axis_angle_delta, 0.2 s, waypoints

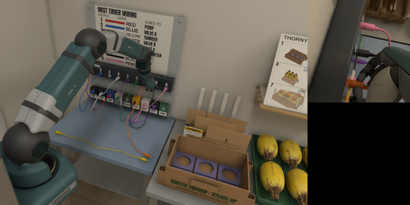R 760 52 208, 41 59 -70, -1 -76 -65, 1, tips 15 35 106, 18 57 108, 7 44 66. Camera -190 -500 779, 76 39 -52, 50 -86 9

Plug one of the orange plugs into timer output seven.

position: 0.1 -0.1 -0.1; rotation: 0.39 0.84 -0.38 0.2; gripper: 0.7; thumb: 0.2 -0.4 0.2; index: -0.1 0.6 0.0; middle: -0.1 -0.1 0.9
